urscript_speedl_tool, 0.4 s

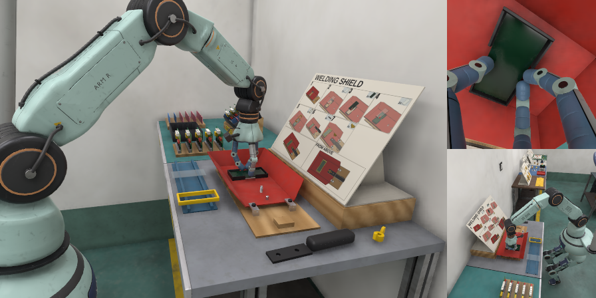R 77 351 875, -1 100 -1, -25 1 97, 28, tips 0 -46 147, 10 6 147, -6 6 145. Base. Camera 390, 0 32 95, 100 -1 0

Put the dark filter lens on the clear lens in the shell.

speedl(in_tool([0.001, 0.002, 0.003, 0.00, 0.00, 0.00]), a=5)
rq_move(212)
set_thumb([0.000, -0.025, 0.003])
set_index([0.007, 0.009, 0.005])
set_middle([-0.002, 0.009, 0.002])
set_base([0.000, 0.000, 0.000])
